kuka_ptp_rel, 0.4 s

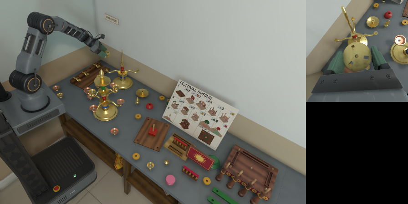R joints -21 33 97 -64 43 -76, 618 92 1068, 57 -43 -70, -60 -80 0, 69. Torso joints 575. Base. Camera -99 -1030 1879, 55 46 -70, 71 -70 9

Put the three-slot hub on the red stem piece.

PTP_REL {A1 4.08, A2 3.66, A3 -15.16, A4 9.70, A5 3.61, A6 -15.98}
GRIP(62.8)
